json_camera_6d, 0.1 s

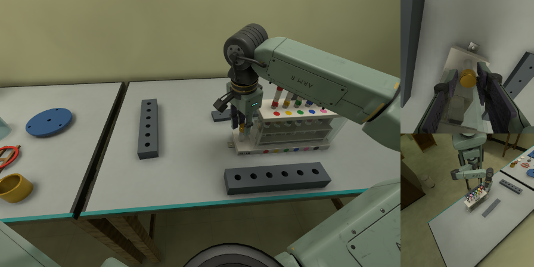R 129 -22 561, 15 62 77, -47 -64 61, 32. Base. Head 26 46. Camera 482, 0 -69 -72
{"arm": {"position": [0.129, -0.022, 0.561], "rotation": [-0.869, 0.452, -0.199, -0.471, -0.636, 0.611], "gripper": 0.032}, "base": [0.000, 0.000, 0.000], "head": [0.453, 0.803]}

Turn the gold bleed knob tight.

{"arm": {"position": [0.131, -0.021, 0.560], "rotation": [-0.634, 0.663, -0.398, -0.765, -0.464, 0.447], "gripper": 0.025}, "base": [0.000, 0.000, 0.000], "head": [0.454, 0.803]}
